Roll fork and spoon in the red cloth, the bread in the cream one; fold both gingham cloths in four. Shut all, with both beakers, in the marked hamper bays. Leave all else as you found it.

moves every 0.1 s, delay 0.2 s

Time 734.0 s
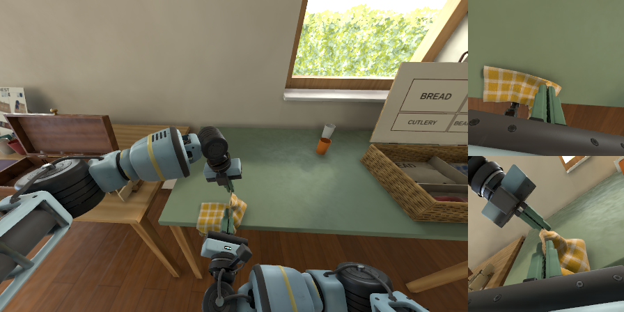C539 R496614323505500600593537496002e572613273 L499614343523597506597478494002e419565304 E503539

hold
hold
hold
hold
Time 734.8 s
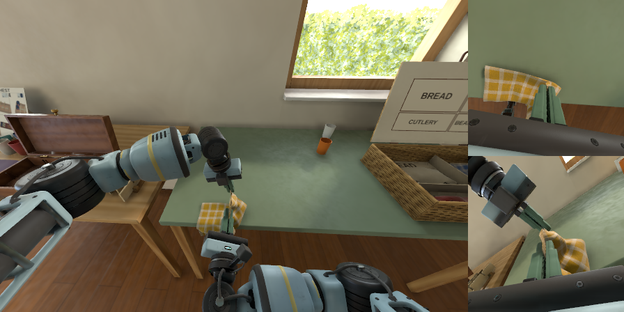C539 R496614323505500600593537496002e571613273 L499614343523597506597478494002e418565304 E503539

R495502500499500485500e496501500 L490502500499500496500
R495502500499500484500e496504496 L490503501499500495500
R495502500499500484500e496502498 L490503500499501495500
R495502500499500484500 L490502500499501496500
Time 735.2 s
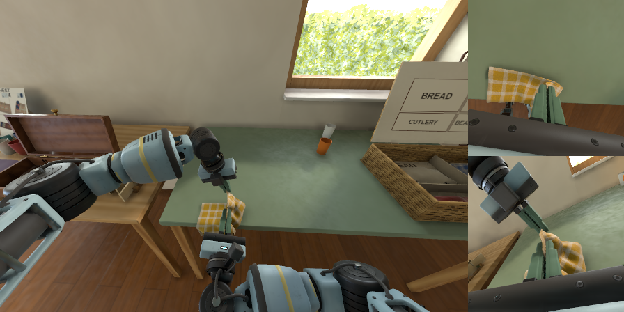C539 R494615323505500600598518495002e569613273 L496615343528596506596473494002e414566303 E503539

R495502500499500483500 L489502501499500496500
R495502500499499483500e496500500 L490503501498500495500
R495502500499499484500e497504496 L489503500499500495500
R496502500499500484500e496502497 L490503500499500497500
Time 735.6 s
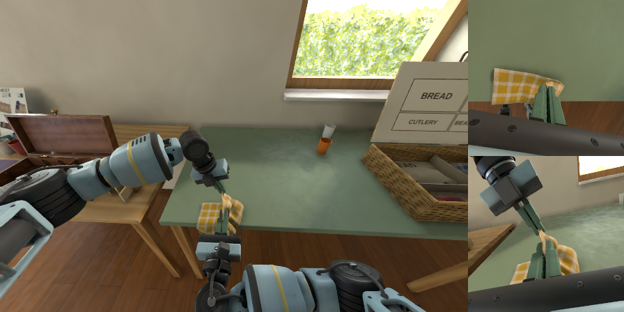C539 R492615323505500600600494495002e567613274 L491616344534594504594466494002e408568300 E503539

R495502500500500484500e495498502 L490504500499500498500
R495502500500500484500 L491505501499500497500
R495503500499500484500 L491508501
R493504500499500484500 L491507501500500498500
